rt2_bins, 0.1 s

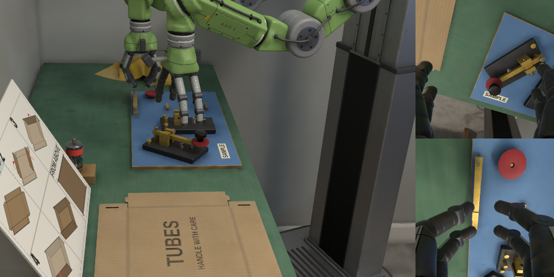R 551 -242 88, 0 4 -100, -98 22 0, 24, tips 18 -20 147, 18 20 147, -18 20 146, -18 -20 146. L 608 148 167, 0 0 -100, 0 -100 0, 126, tips 18 74 147, 18 -74 147, -18 -74 147, -18 74 147. Base. Camera 1149 1320 705, -42 -80 -43, -89 45 5

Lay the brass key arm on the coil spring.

0 130 124 118 128 129 123 205 128 128 128 128 128 128 128 128 128 128 128 128 128 128 128 128 128 128 0 128 128 128 128 128 128 128 128 128 128 128 128 128 128 128
